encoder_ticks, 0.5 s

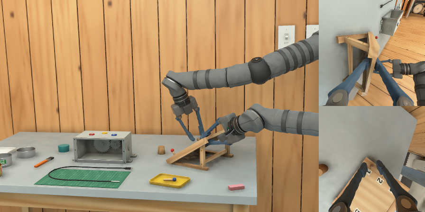R joints 70 3 79 44 52 124 9, 533 -512 73, -39 0 -92, -91 16 39, 30. L joints 46 -12 -59 55 69 -36 73, 592 -331 101, 32 -84 -44, 24 -38 89, 2. Camera 1393 1116 535, -39 -90 -18, -92 40 -3
2847,2083,2950,2553,2638,3461,2146,30,2567,1907,1381,2675,2830,1634,2884,2

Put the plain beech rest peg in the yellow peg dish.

2829,2075,2952,2564,2661,3440,2155,30,2568,1901,1379,2656,2834,1632,2879,0
